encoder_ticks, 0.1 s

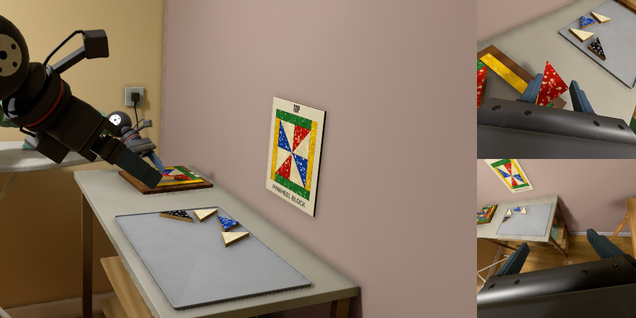R joints -6 75 65 124 -76 93 17, 466 -567 373, 74 32 -60, 31 -94 -12, 110. L joints 100 72 -100 104 -57 43 -39, 809 376 76, 43 -67 -61, -84 -54 0, 52. Torso joints 474. Base. Camera 311 -1188 540, 44 87 -24, 90 -44 7
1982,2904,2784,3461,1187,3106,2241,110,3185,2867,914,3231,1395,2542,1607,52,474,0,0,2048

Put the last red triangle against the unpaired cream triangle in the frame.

1981,2900,2783,3463,1184,3106,2240,110,3187,2900,905,3214,1369,2527,1637,42,477,0,0,2048
